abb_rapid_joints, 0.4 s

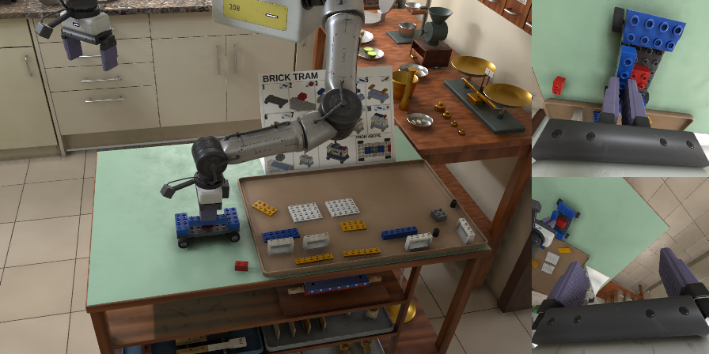R joints 99 28 -88 82 97 -97 54, 593 -139 437, 0 0 -100, 0 -100 0, 94. L joints 55 26 -72 75 60 -81 -4, 584 153 91, 3 -4 -100, -76 -64 0, 8. Torso joints 469. Base. Camera 1385 711 958, -71 -36 -61, -47 88 4
T_ROB_R: MoveAbsJ [99.3,28.1,-88.0,81.9,97.2,-97.5,54.4], vmax, fine, tool0;
T_ROB_R: g_MoveTo 94.0;
T_ROB_L: MoveAbsJ [55.4,25.8,-71.7,74.6,60.2,-80.6,-4.4], vmax, fine, tool0;
T_ROB_L: g_MoveTo 8.4;
Set_torso [469.3];
Set_base [0.0,0.0,0.0];

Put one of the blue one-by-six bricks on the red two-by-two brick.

T_ROB_L: MoveAbsJ [54.8,25.5,-71.9,73.9,59.8,-79.9,-4.7], vmax, fine, tool0;
T_ROB_L: g_MoveTo 0.3;
Set_base [0.0,0.1,0.0];
